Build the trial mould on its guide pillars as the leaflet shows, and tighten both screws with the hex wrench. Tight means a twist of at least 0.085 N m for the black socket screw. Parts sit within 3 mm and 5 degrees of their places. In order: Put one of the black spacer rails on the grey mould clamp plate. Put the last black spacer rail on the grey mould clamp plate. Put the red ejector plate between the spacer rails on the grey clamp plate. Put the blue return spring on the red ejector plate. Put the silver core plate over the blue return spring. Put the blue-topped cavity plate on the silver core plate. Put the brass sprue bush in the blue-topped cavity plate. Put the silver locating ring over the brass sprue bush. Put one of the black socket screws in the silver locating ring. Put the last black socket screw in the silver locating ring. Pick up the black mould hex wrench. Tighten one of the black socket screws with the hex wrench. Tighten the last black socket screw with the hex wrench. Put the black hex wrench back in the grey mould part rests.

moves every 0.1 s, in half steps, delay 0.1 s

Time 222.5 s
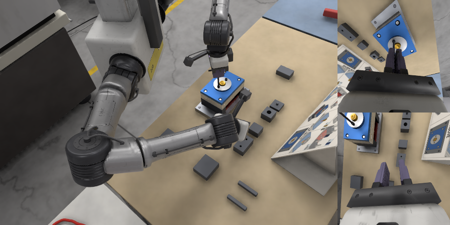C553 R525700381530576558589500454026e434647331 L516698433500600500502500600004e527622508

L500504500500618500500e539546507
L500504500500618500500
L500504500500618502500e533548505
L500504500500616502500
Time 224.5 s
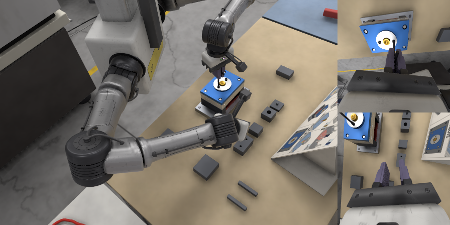C553 R525700381530576558589500454026e434646331 L516698433500600500410500457004e548661508

L500494502500526500500
L500488502500490500500
L500488500500462500500
L502494500500444500500e496480504
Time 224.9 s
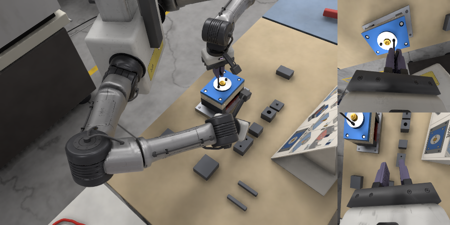C553 R525700381530576558589500454026e434646331 L516697433500600500406500467004e548662507

L500500500500418500500
L500500500500396500500e495472507
L500500500500386500500
L500498500500384500500e493468507
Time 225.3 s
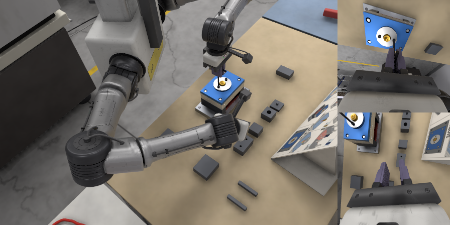C553 R525700381530576558589500454026e434646331 L516697433500600500455500411004e547656508

L500500500500384500500
L500500500500384500500e488464505
L500500500500384502500
L500498500500382500500
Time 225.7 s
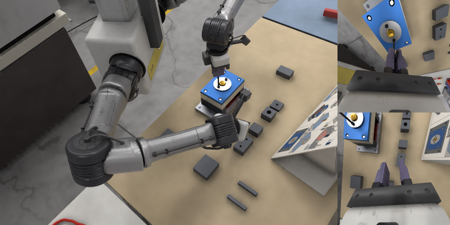C553 R525700381530576558589500454026e434647331 L516697433500600500529500404004e545651509

L500500500500382500500e484460503
L500500500500384500500
L500500500500384500500
L500500500500384500500e480462502
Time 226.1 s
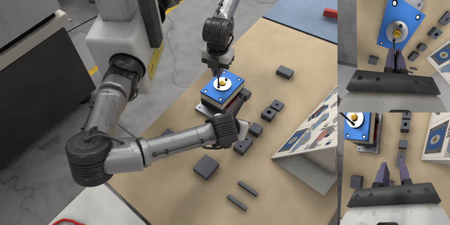C553 R525700381530576558589500454026e434647331 L516697433500600500596500471004e541641510

L500500500500384500500
L500498500500382500500e474456500
L500498500500382500500
L500500500500384500500e470454497
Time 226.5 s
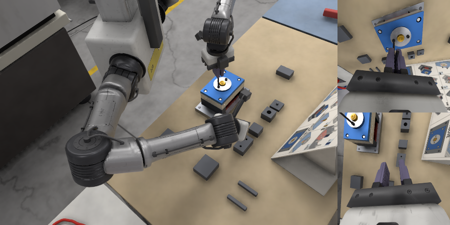C553 R525700381530576558589500454026e434647331 L516697433500600500583500555004e536632510

L500500500500384500500
L500500500500384500500e463454495
L500500500498384500500
L500498500500384500500e455454492
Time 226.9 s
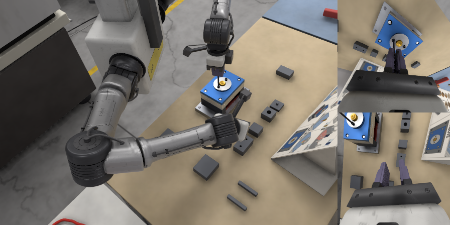C553 R525700381530576558589500454026e434647331 L516697433500600500523500597004e530625509

L500500500500384500500
R500500500 L500500498500388500500e450456484
L500500500500408500500
L500500500500434500500
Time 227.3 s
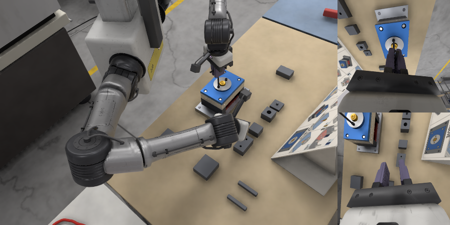C553 R525700381530576558589500454026e434647331 L516697433500600500443500582004e520615507

L500504500500464500500
L500506500
L500510500500498500500
L500512500
